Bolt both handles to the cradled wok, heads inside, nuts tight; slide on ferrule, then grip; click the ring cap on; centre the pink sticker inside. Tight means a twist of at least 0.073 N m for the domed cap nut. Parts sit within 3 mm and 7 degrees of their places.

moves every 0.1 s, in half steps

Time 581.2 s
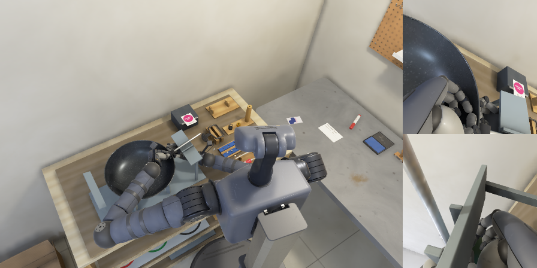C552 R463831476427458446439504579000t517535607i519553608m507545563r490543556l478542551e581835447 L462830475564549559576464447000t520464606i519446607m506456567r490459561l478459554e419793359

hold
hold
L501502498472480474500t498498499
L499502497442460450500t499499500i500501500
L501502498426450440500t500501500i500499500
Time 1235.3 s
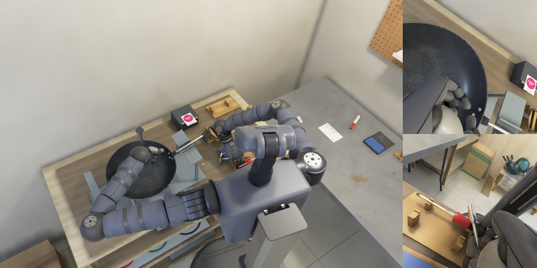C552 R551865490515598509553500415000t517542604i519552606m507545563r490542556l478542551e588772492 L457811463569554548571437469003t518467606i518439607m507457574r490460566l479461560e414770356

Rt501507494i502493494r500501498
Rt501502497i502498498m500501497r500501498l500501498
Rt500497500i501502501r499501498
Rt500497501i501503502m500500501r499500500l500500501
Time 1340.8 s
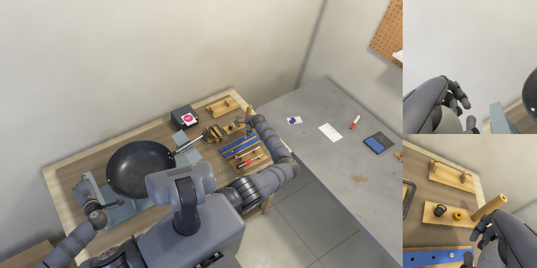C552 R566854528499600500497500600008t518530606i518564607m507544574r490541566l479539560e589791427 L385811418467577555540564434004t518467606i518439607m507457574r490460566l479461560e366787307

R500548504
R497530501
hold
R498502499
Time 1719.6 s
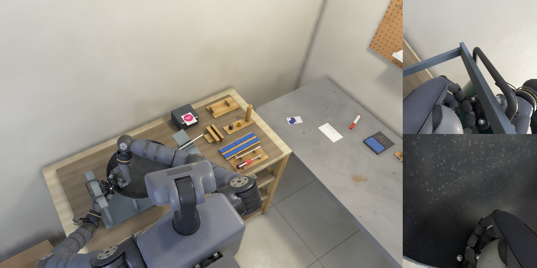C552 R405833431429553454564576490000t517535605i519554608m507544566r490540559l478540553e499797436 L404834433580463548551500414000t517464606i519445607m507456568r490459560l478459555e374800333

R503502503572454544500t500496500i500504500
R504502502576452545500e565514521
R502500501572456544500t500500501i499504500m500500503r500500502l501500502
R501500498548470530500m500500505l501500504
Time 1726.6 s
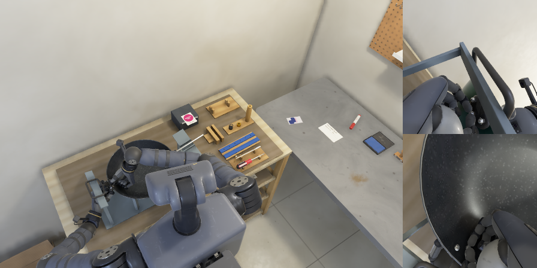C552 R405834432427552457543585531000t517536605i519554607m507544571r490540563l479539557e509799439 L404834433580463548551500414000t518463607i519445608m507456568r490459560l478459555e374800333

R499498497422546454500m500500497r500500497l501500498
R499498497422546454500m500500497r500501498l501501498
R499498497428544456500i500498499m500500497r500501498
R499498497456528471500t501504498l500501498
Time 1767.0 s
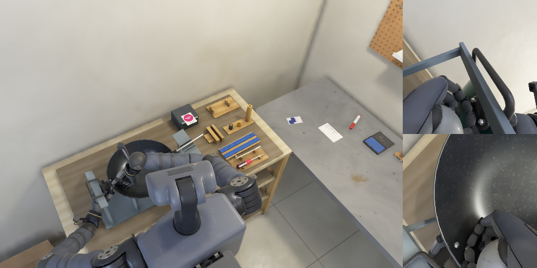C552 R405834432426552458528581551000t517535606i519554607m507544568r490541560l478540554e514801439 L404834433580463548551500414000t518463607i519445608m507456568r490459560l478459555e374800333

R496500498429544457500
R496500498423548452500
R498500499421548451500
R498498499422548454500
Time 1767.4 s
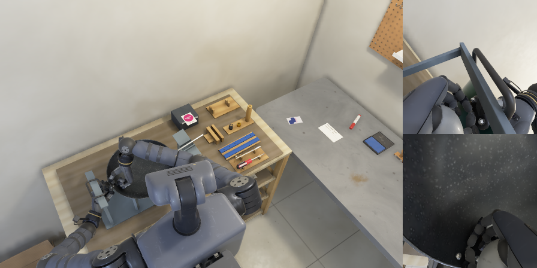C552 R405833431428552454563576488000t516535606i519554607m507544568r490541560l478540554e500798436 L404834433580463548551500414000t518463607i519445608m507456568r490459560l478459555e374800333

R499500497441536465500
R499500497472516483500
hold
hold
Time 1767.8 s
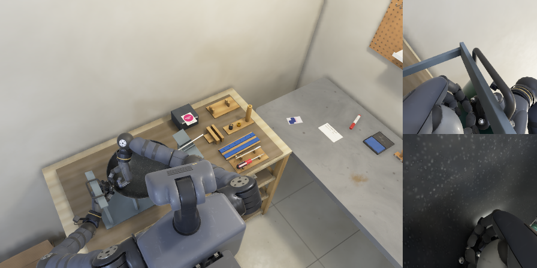C552 R405833431429552452569565467000t516535606i519554607m507544568r490541560l478540554e495796433 L404834433580463548551500414000t518463607i519445608m507456568r490459560l478459555e374800333

R500502500526484516500t501502499i500499499e523504513
R501502503553466533500t500501500i500499500
R504502502569458542500t500499500i500501500
R504502502574454544500t500497500i500502500
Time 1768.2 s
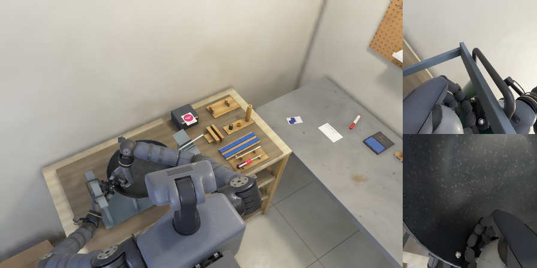C552 R405834432428553455553584513000t517535606i519554607m507544568r490541560l478540554e502798437 L404834433580463548551500414000t518463607i519445608m507456568r490459560l478459555e374800333

R504502502576452545500t500496501i500503500
R501500503571456543500t500497500i500503500
R499500497547470528500t500501500i499504500m500500502r500500502l500500502e542506510
R497502497522486514500m500499504
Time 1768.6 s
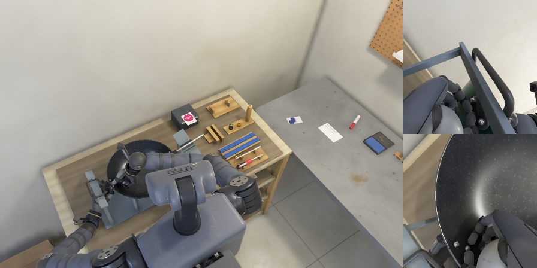C552 R405834432426552458521578560004t517533606i519559607m507544569r490541561l478540555e514801439 L404834433580463548551500414000t518463607i519445608m507456568r490459560l478459555e374800333

R496502498r500500502
R498502499502500501500r500500502
Rt500500501i500501501l501499501
Ri500501501
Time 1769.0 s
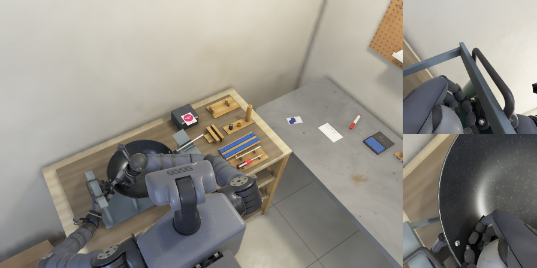C552 R405834432426552458519576562002t517534606i519559607m507543571r490541563l478540557e515801440 L404834433580463548551500414000t518463607i519445608m507456568r490459560l478459555e374800333

Rt501503501i500497501m500500503r500499503l501499503
Rt501504501i500496501
R498502499499502497500i500496501r500500502
Rt500498500i500496500
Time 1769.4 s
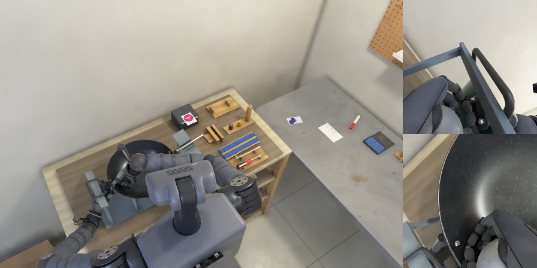C552 R405834432426553459520576562000t517537606i519556608m507543574r490540566l479539560e515801440 L404834433580463548551500414000t518463607i519445608m507456568r490459560l478459555e374800333

Ri501495500
Rt500500499i500499499
Rt501504498i501498498m500500498r500500498l500500498
Ri500499498m500500497r500500497
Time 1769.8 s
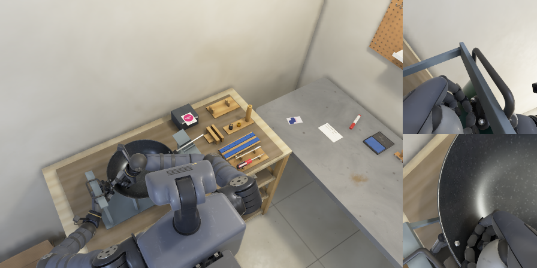C552 R405834432426553459520576561000t518536605i519554607m507543573r490540565l479539559e515801440 L404834433580463548551500414000t518463607i519445608m507456568r490459560l478459555e374800333

R498502499495504498500i501497499m500500497r500500497l501500497
R498500499469520482500i500497499m500500497r500500497
R499500497439538464500t500503500m500500497r500500497l501501498
R499500497424546455500
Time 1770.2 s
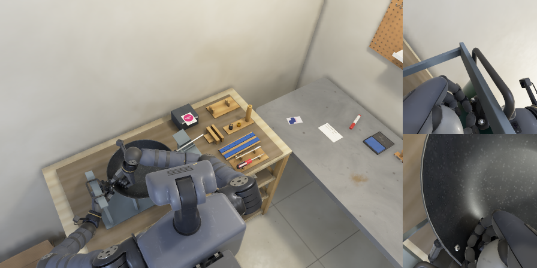C552 R405833432427553457543585532000t516536606i519553607m507543569r490540561l479540556e509800438 L404834433580463548551500414000t518464607i519445608m507456568r490459560l478459555e374800333

R499500497420548453500t501503499m500501498r500501498l500501498e434478486
R499500497421548451500
R500498496428544456500
R500498496453526472500
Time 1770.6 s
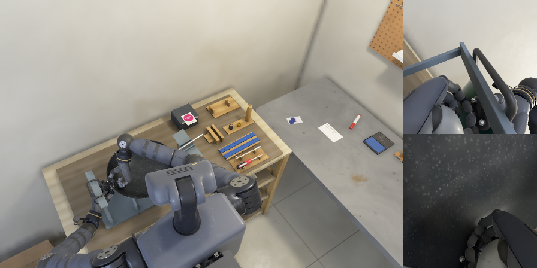C552 R405833432429552453569566470000t517536605i519553607m507544568r490541560l479540554e496796435 L404834433580463548551500414000t518464607i519446608m507456568r490459560l478459555e374800333

hold
hold
hold
R499500497500500500500
R499500497514492508500t501501499i500499499
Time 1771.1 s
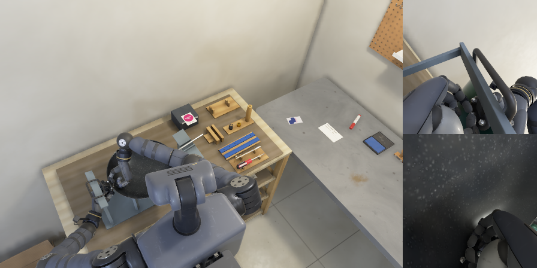C552 R405833431429552452569564467000t516536605i519553608m507544568r490541560l479540554e494795434 L404834433580463548551500414000t518464607i519446608m507456568r490459560l478459555e374800333

R503500499541474525500t500499500i500500501
R504500500562460537500t500498500i500502500
R504502502572456544500t499497500i499503500
R504502502573454546500t499496501i499504500e565516521
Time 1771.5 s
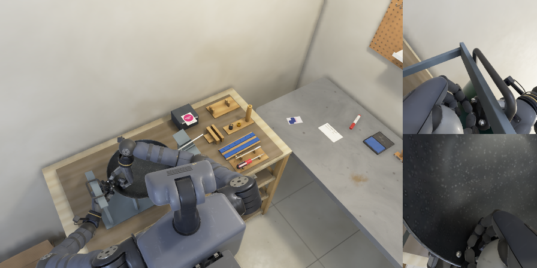C552 R405834432428553456553583514000t517534605i519555607m507544568r490541560l479540554e504799437 L404834433580463548551500414000t518464607i519446608m507456568r490459560l478459555e374800333

R503502503576452545500t500497500
R500500500561462536500t500499500i499504500m500500501r500500501l500500501
R497500497534478522500t501502500m500500502r500500502l500500502
R496502498514492508500i500503500
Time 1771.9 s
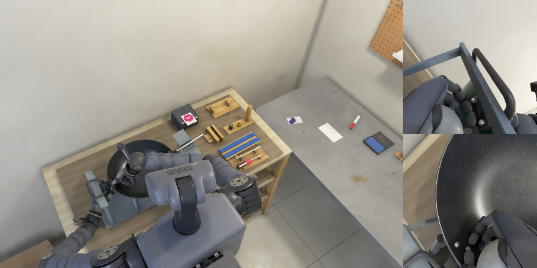C552 R405834432426553458521577560004t516532606i518559607m507544569r490541561l478540555e514801439 L404834433580463548551500414000t518464607i519446608m507456568r490459560l478459555e374800333

R498502499504498502500i500502500m500500502
Ri500502500r500500501l500499501
R498502499
Ri499501501
Rt501504501i500497501m499499504r500499504l501499503
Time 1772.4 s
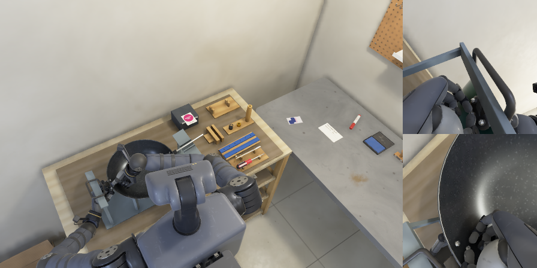C552 R405834432426553459520576562003t517534606i518561607m507544571r490541563l478539557e515801439 L404834433580463548551500414000t518464607i519446608m507456568r490459560l478459555e374800333

R499502497i500496501
R499502497t500501501i500496501
Rt500497500i501495500
Ri501495500
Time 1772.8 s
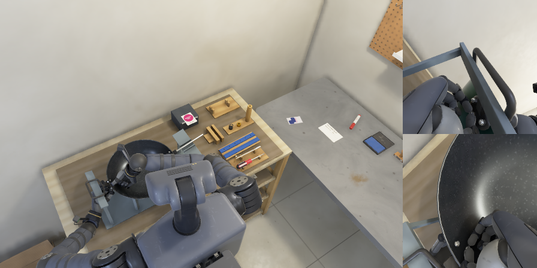C552 R405834432426553459520576562000t518535606i519555608m506543574r490540566l479539560e515801439 L404834433580463548551500414000t518464607i519446608m507456568r490459560l478459555e374800333

Ri501495500
Rt500501500i500500499r500501499
R499500497499500502500t500503499i500499498m500500498r500501498l500501498
R499500497482510492500t500505498i500497497m500500497r500500497l501500497
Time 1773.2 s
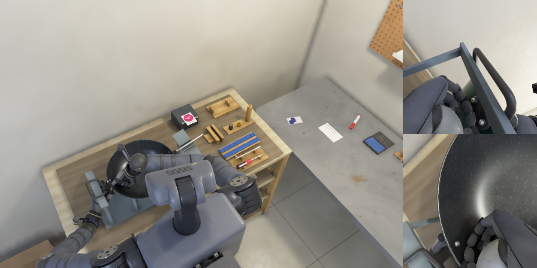C552 R405834432426552458521577560000t518535606i519554607m506543573r490541565l479539558e515801439 L404834433580463548551500414000t518464607i519446608m507456568r490459560l478459555e374800333

R501500498451530472500i501495497r500500497l501500497
R498498499431544458500t501505498i501495498m500500497r500500497l501500497e439482490 Lt500496498i500502500
R496498498425546453500m500500497r500500497
R496498498422546454500t501503499i500497499m500500497r500500497l500500498
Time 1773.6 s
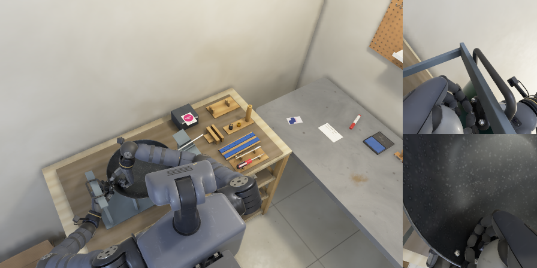C552 R405834431428553455557582506000t517535606i519554607m506543570r491540561l479539555e504799437 L404834433580463548551500414000t518463607i519445609m507456568r490459560l478459555e374800333

R499498497422548454500m500500497l500501498
R499498497439536464500
R499498497471518482500m500501498r499501499l500501500
R498500499
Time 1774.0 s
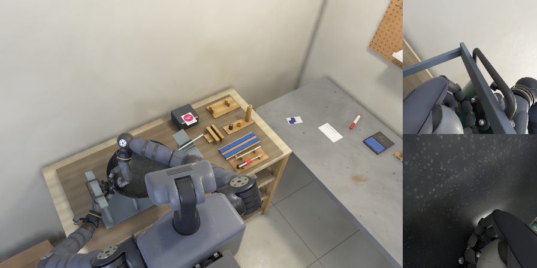C552 R405833431429551452569564466000t517535606i519553607m506544567r490541559l479540554e495796434 L404834433580463548551500414000t518463607i519445609m507456568r490459560l478459555e374800333

hold
hold
hold
hold
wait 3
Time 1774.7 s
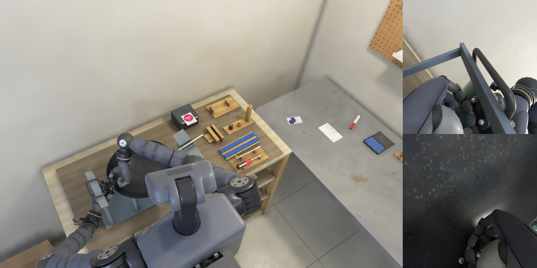C552 R405833431429551452569564466000t517535606i519553607m506544566r490541559l479540554e495796433 L404834433580463548551500414000t518463607i519445609m507456568r490459560l478459555e374800333

hold
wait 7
R500500500528482517500i500498500m500500501
R501502503556466532500t500501500i500499500m500500501e544512520
R503502503571458543500t500499500i500501500m500500499
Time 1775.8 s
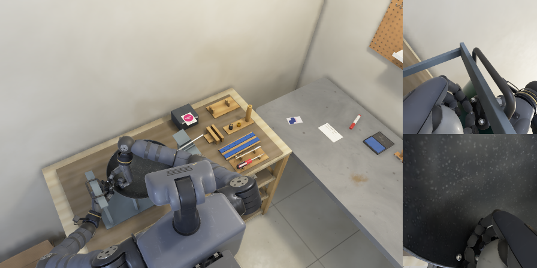C552 R405833432428553454561579497000t517535606i519554608m506544567r490541559l479540554e499797435 L404834433580463548551500414000t517463607i519445609m507456568r490459560l478459555e374800333

R504502502574454544500t500497500i500502500m500500499 Lt501498499i501503498
R504502502576452545500t500496500i500504500
R502500501571456543500
R501500498549470528500t500499500i499504500m500500502r500500501l500500501
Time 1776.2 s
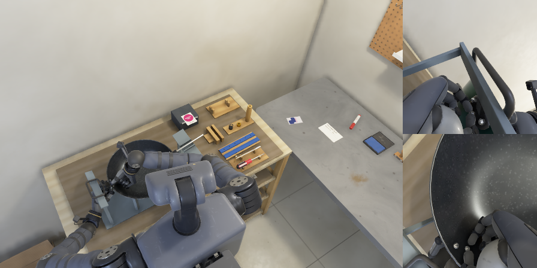C552 R405834432426553458525579556004t517532606i519557608m506544566r490541559l479540554e512801439 L404834433580463548551500414000t518463607i519445608m507456568r490459560l478459555e374800333

R496502498522486514500t500502500i499503500m500500503r500500502e517500506
R496502498506496505500t500502500l500500502
Ri500502500m500500502r500500502
hold
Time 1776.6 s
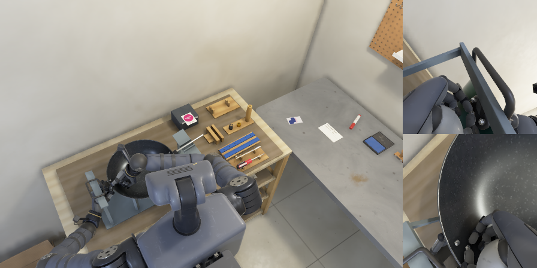C552 R405834432426552458520577561003t517534606i518560607m506544569r490541562l478540556e515801440 L404834433580463548551500414000t518463607i519445608m507456568r490459560l478459555e374800333

Rl501499501
hold
Rt500504501i500497501m500499505r500500504l501499503
Ri500496501
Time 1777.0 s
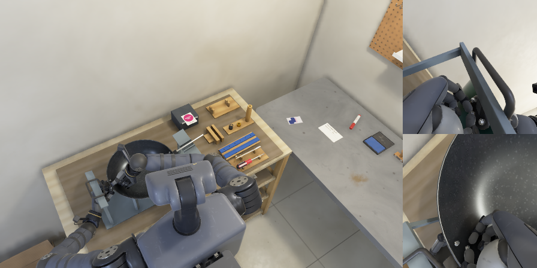C552 R405834432426552458520577561001t517535606i518559608m506543572r490540565l479539558e515801440 L404834433580463548551500414000t518463607i519445608m507456568r490459560l478459555e374800333

R498502499i500496501
Rt500498500i500495500l500500501
Ri500495500
Rt500498500i500499500
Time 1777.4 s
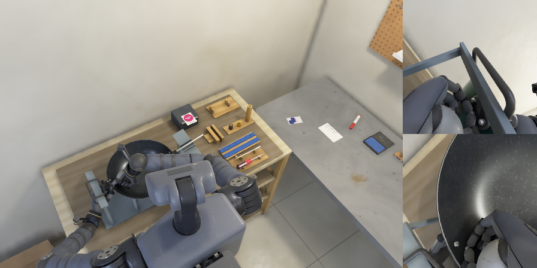C552 R405834432426552459520577561000t517535606i519553608m506543574r490541566l479539560e515801440 L404834433580463548551500414000t518463607i519445608m507456568r490459560l478459555e374800333

R498500499t500502499i500499499m500501499r500500499l500500499
Rt501504498i501498498m500500497r500500497l500500498
R498500499495504498500l501500497
R500500500469520482500t501504499m500500497r500500497
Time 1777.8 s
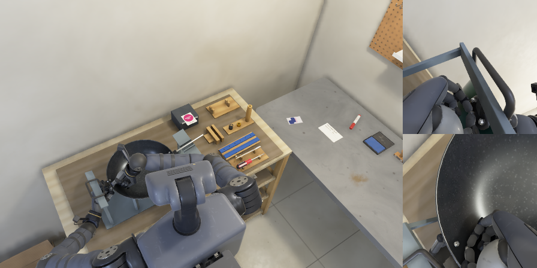C552 R405834432426552458523579557000t517535606i520554607m506543571r490541564l479539557e514801440 L404834433580463548551500414000t518463607i519445608m507456568r490459560l478459555e374800333

R500498500439538464500i500497498m500500497r500500497l501501498
R498498499426546456500i500497499m500500497l500501498
R496498498422546454500
R498498499422546454500m500501498r500501498l500500499
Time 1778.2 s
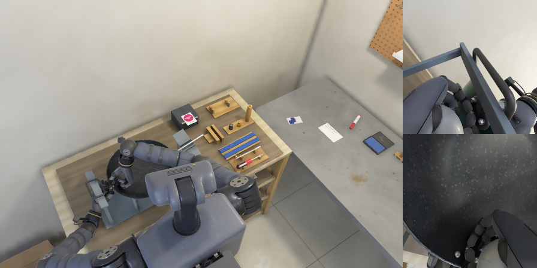C552 R405833431428552454560580497000t517536606i519554608m506543568r490541561l479540555e502799436 L404834433580463548551500414000t518463607i519445608m507456568r490459560l478459555e374800333

R498498499428544456500e443474485
R498500499456528471500
R498500499
R498500499496502498500
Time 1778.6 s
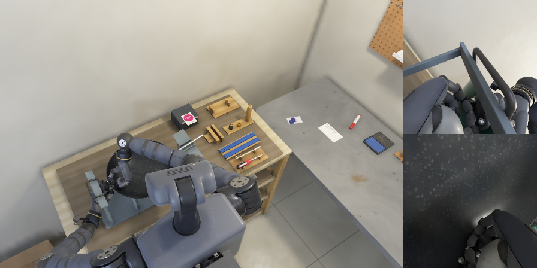C552 R405833431429552452569564467000t517536606i519554608m506544567r490541560l479540555e495795434 L404834433580463548551500414000t518463607i519445608m507456568r490459560l478459555e374800333

hold
hold
R502502501528484517500t501503499i500498499
R504502502557466534500t500501500i500499500
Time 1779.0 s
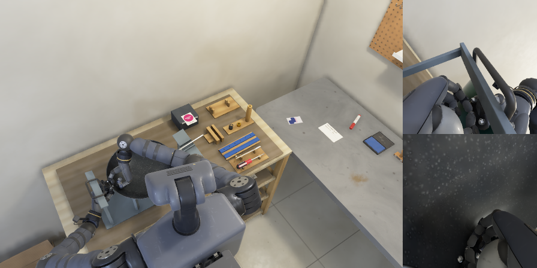C552 R405833431429552453565573482000t517536606i519554608m506544567r490541560l479540555e496796435 L404834433580463548551500414000t518463607i519445608m507456568r490459560l478459555e374800333

R504502502571458543500t500499500i500501500
R503502503574454544500t500498500i500502500
R503502503574452544500t500496500i500504499e563512520
R502500501571456543500t500496500i500504500
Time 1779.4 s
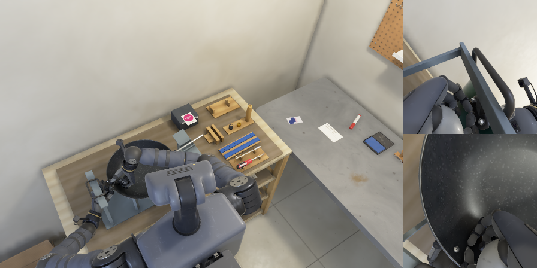C552 R405834432427553457533583545002t517533606i519557607m506544567r490541560l479540555e509800439 L404834433580463548551500414000t518463607i519445608m507456568r490459560l478459555e374800333

R501500498548470530500t500498500i499505500m500500501r500500501l500500501
R497502497522486514500t500501500m500499504r500499503l500500502
Rm500499505r500498503l500499503
Rm500500502r500500502
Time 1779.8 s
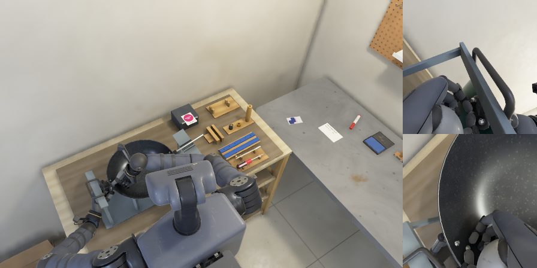C552 R405834432426552458519577561003t517533606i518560607m506543571r490540563l478539557e515801440 L404834433580463548551500414000t518463607i519445608m507456568r490459560l478459555e374800333

Rt501501500m500500502r500500502
hold
Rt501504501i501497501m500500503r500500503l501500502
R498502499500500500500i500496501
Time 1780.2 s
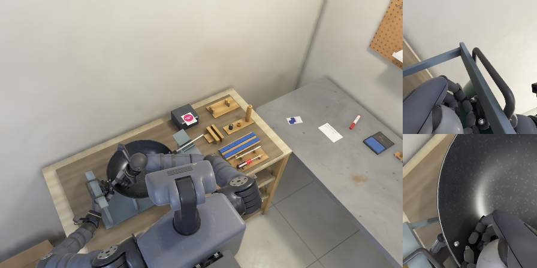C552 R405834432426552458520577561001t518535606i519559608m507543573r490540565l479539559e515801439 L404834433580463548551500414000t518463607i519445608m507456568r490459560l478459555e374800333

Rt500504500
Rt500498500i500495500
Ri501495500
Ri501495500
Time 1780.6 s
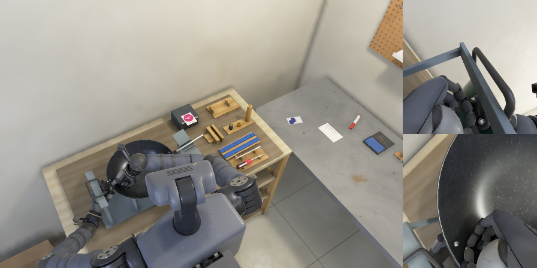C552 R405834432426552458519577561000t518535606i519553608m507543574r490540566l479539560e515802439 L404834433580463548551500414000t518463607i519445608m507456568r490459560l478459555e374800333

Rt500502499i500500499r500500499
Rt500505498i500498498m500500498r500500497l500500498
R499500497495504498500t500506497i500498497m500500497
R500500500469520482500t501506497i501495497m500500497r500500497l501500497
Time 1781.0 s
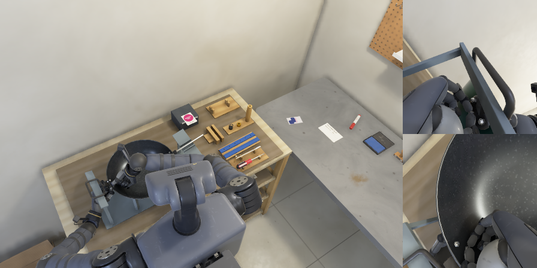C552 R405834432426552458523579557000t517535606i519554607m507543572r490540564l479539558e515802439 L404834433580463548551500414000t518463607i519445608m507456568r490459560l478459555e374800333

R500500500439538464500t501507497m500500497r500500497
R498498499426546456500t501505498i501496498m500500497r500500497l501501497e435480488
R498498499423548452500t501504499i500497499m500500497r500500497
R498498499423548452500
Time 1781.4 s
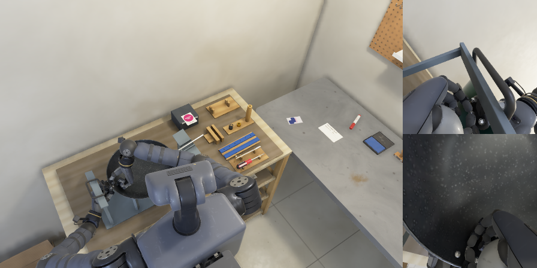C552 R405833431428553455560580497000t516535606i519554607m507544568r490540560l479540554e503798437 L404834433580463548551500414000t518463607i519445608m507456568r490459560l478459555e374800333

R498498499428544456500m500501498r499501499l499501499
R498498499455526473500
R498500499483510490500
hold
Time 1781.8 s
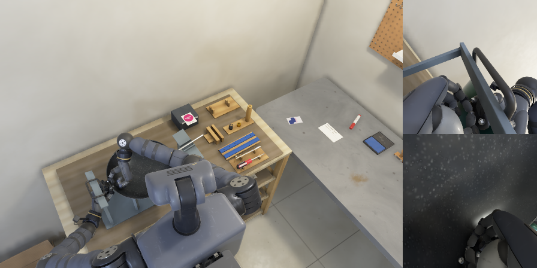C552 R405833431429551452569564466000t516536606i519554608m507545567r490541559l478541554e494795434 L404834433580463548551500414000t518463607i519445608m507456568r490459560l478459555e374800333

hold
R500502500528484517500t502503499i501498499
R502502501557466534500t500501500i500499500
R503502503571456543500t500499500i500501500e558516522
